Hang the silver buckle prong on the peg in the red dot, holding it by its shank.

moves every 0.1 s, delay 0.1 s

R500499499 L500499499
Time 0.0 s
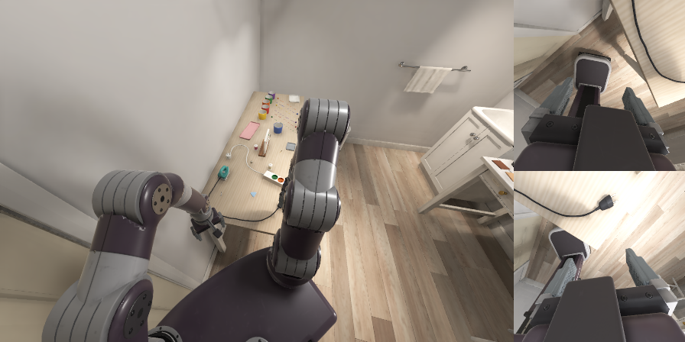C548 R537669354500600499584501554094e532547326 L452679323500600500584500554094e448560291

B498496500
B493487500
B485475501
B479464501
B474455501
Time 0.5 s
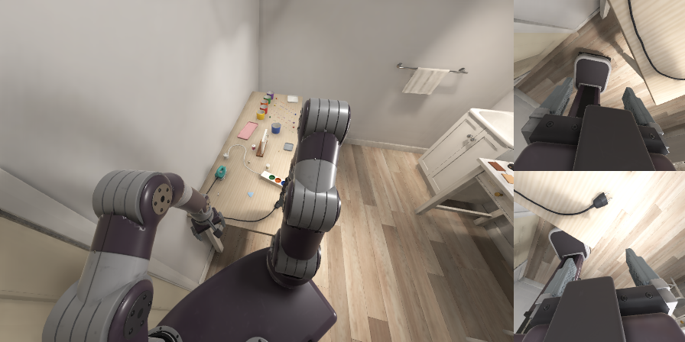C548 R539668354500600499584500554094e533547326 L453679323501600500584499555094e449560291

B471449501
B470447501
B471449501
B474455501
B479464501
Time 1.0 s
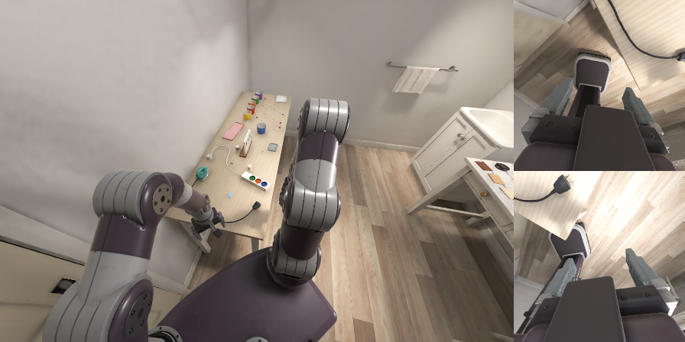C548 R537669354499600499584501554094e528547326 L451678323500600500584500555094e445560291

B486475501
R496498498 L496500498 B493487500
B498494500
B500493501
B501486503
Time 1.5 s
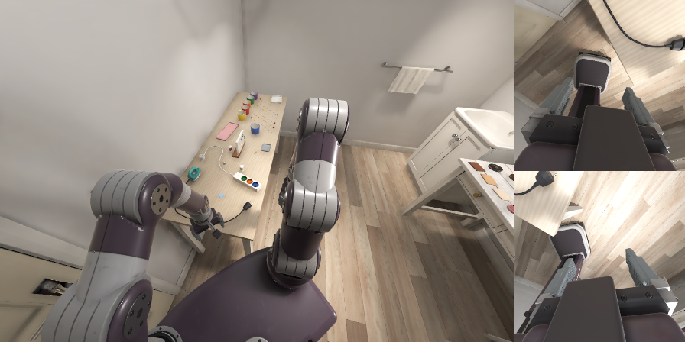C548 R537668354500600500584501554094e531547326 L451678323500600500584500555094e448560291

B501478504
B501471505
B501464506
B502458507
B502453508
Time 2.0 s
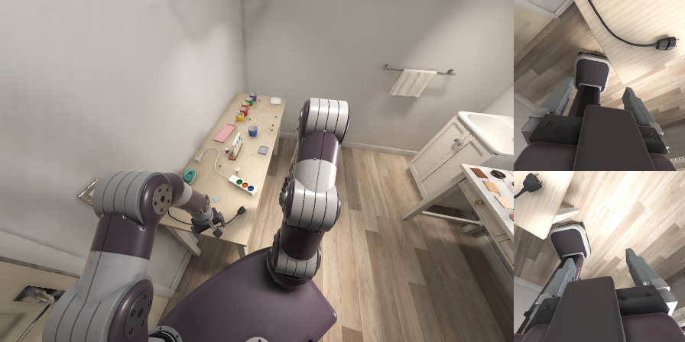C548 R538668355500600499584501554094e531547325 L452679323500600500584500555094e447560290

B502448509
B502443510
B503440510
B503437511
B503434511
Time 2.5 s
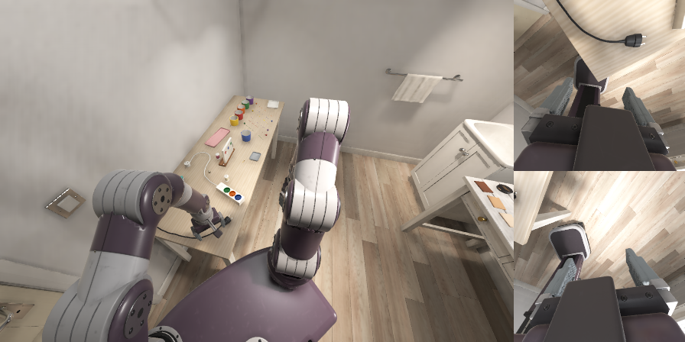C548 R537668355500600499584501554094e530547324 L452679323500600500584500555094e446560289

B502433511
B503433511
B503433512
B503434511
B502436511
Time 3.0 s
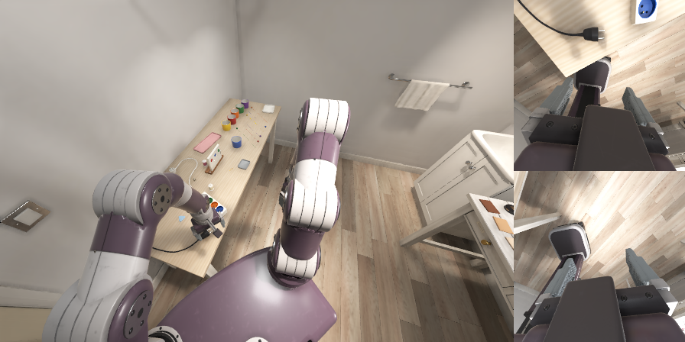C548 R537669354500600499584501554094e529547324 L451679323500600500584500555094e446560289

B502439510
B502442510
B503446509
B502451508
B502457507
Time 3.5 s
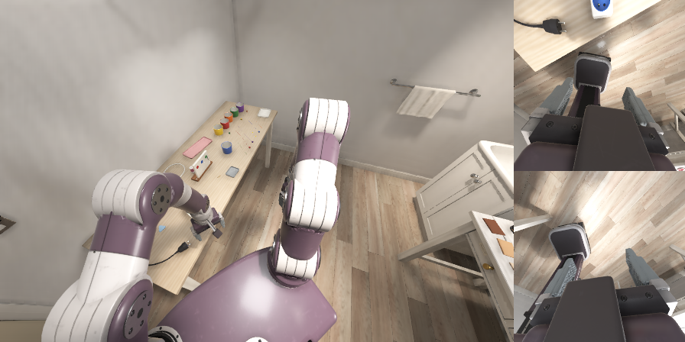C548 R537669354499600499584501554094e529547324 L451679323500600500584500555094e446560289

B501462507
B501468506
B501475504
B501483503
B500490502
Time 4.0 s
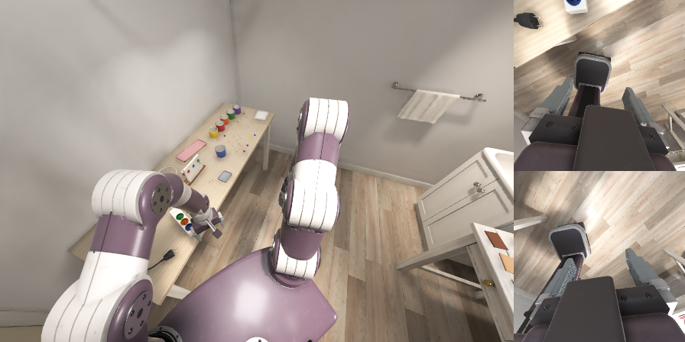C548 R537669354499600499584501554094e530547325 L451679322500600500584500555094e447560290

B501496501
B508497501
B519495501
B530491502
B540488504
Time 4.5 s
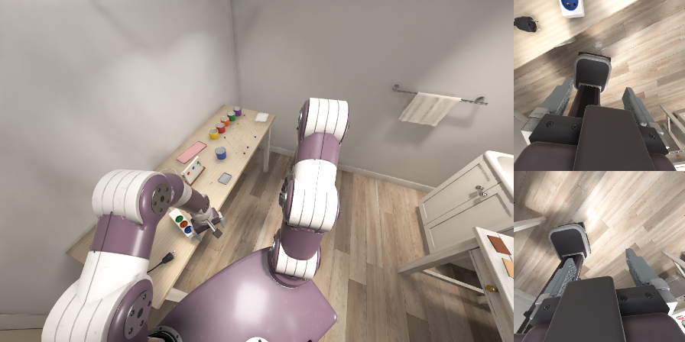C548 R537668356499600500584501554094e532547327 L451678324500600501584500555094e449560292

B549486505
B556484505
B560482505
B562481506
B563482506
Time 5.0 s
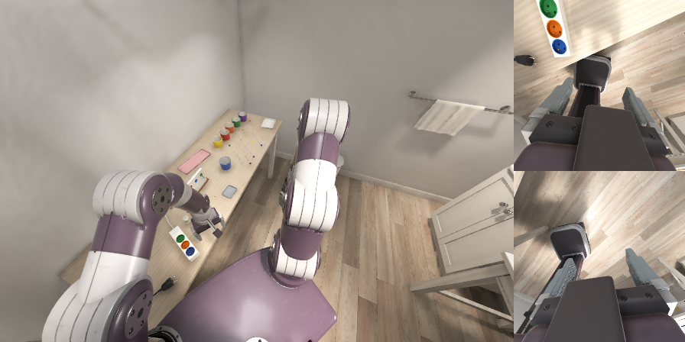C548 R538668355500600499584501554094e533547323 L452679323500600500584500555094e450560288

B561483505
B556484505
B549485505
B541488504
B531491503
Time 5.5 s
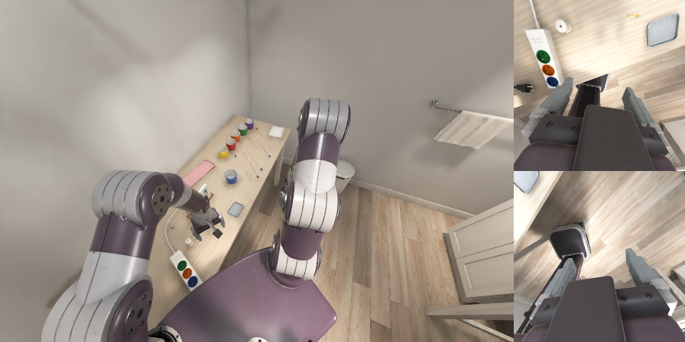C549 R538669354500600499584501554094e534547322 L452679322500600500584500555094e450560287

B519494502
hold
hold
hold
hold
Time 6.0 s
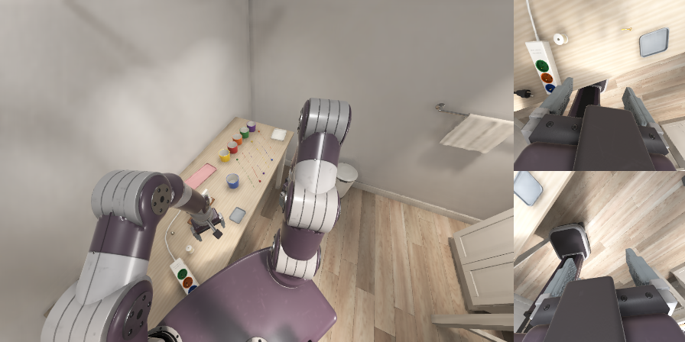C548 R538668354499600499584501554094e532547325 L452678322500600500584500555094e449560290

hold
hold
hold
hold
hold
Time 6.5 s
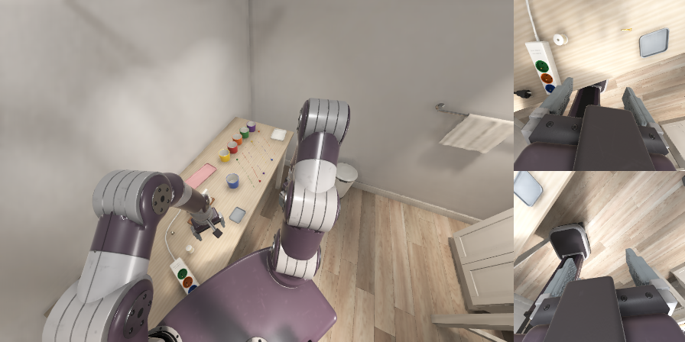C548 R537669354500600499584501554094e532547325 L452679323500600500584500555094e449560290

R500501498 L500501498
R499507499e500508501 L499507499e500508501
R499514500e500516500 L499515500e500516500
R500521499e500522501 L500521499e500522500
R500526498e501525504 L500526499e501525503
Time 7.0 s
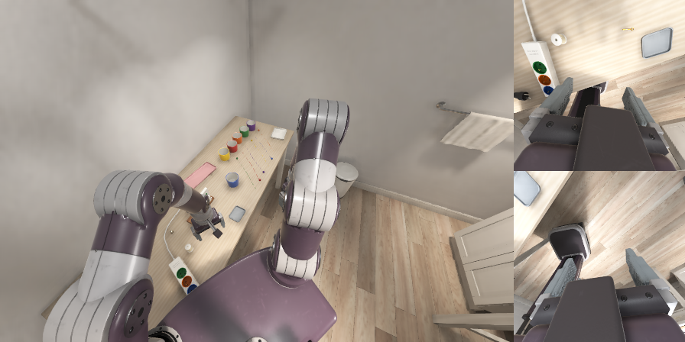C548 R537669355500600499584501554094e532546326 L451679323500600500584500555094e448559291

R500523498e501523503 L500524499e500524502
R500520499e500521501 L500521498e500521500
R500518499e500520499 L500518498e500519499
R499519499e500521500 L499519499e500520500
R499519499e500521500 L499520499e500521500
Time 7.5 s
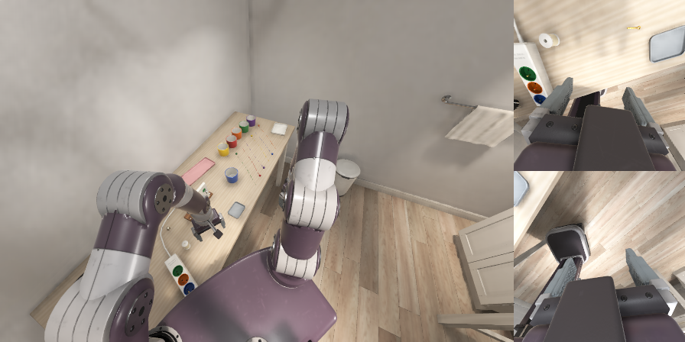C548 R537670354500600499584501554094e533547327 L452680323500600500584500555094e449560292

R500519499e500521499 L500519499e500521500
R500515499e499518496 L500515499e500517497
R500507499e499511496 L500508498e500510497
hold
hold
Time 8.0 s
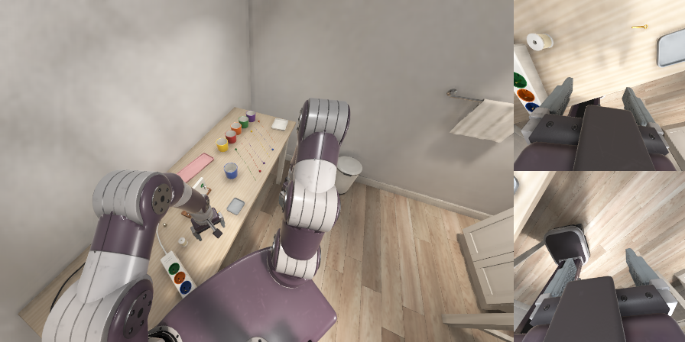C548 R537668355500600499584501554094e532547326 L452678323500600500584500555094e448560291

hold
hold
L492500497500501500500
L482500493500503500492
R499499498 L468500488500505500500
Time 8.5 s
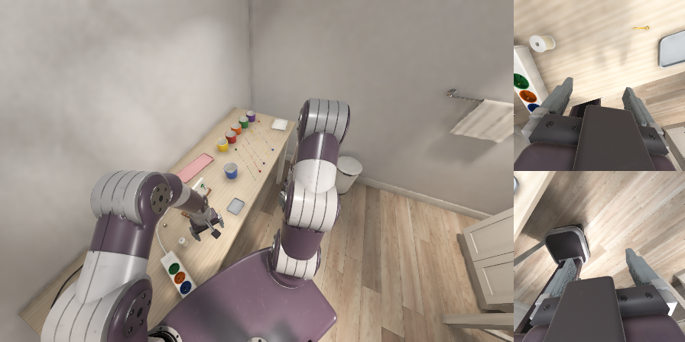C548 R537669355499600499584501554094e532547326 L449679322500600500585500553094e448560291

L457501484500507500490
L450501482500508500500
L448501482500509500493
L448502482500509501500
L447502481500509501494
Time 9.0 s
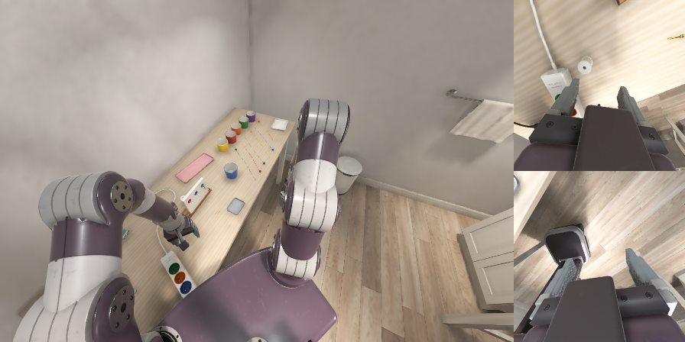C548 R537669355499600499584501554094e532547326 L425680314501600500591499541072e432559288

L447501481500509501500
L446501481500509501494
L446502481500509501500
L447502481500509501493
L447502482500508501500
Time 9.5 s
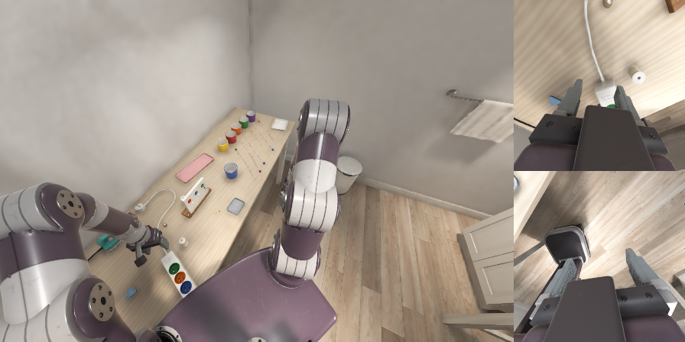C548 R538669355499600499584501554094e533547326 L397681305502600500597498525053e413560282

L447501482499508502494
L446501481499509502500
L446502481500509501493
L447502481500509501500
L447502481500509501494
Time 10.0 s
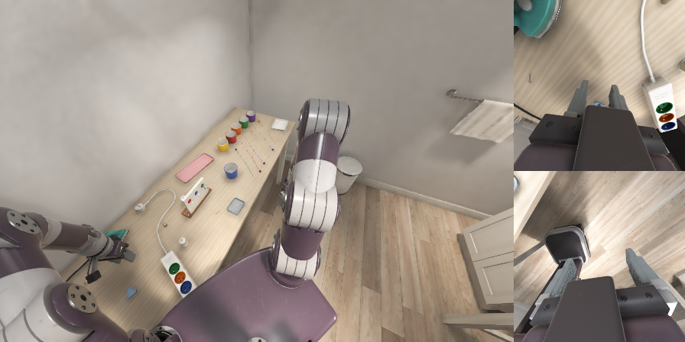C548 R538669355500600499584501554094e533547326 L369682296501600500600499509040e397565274

L447502482500509501500
L447504482500509501494
L449508483500508502500
L453513484499507502500
L463518487499506501500
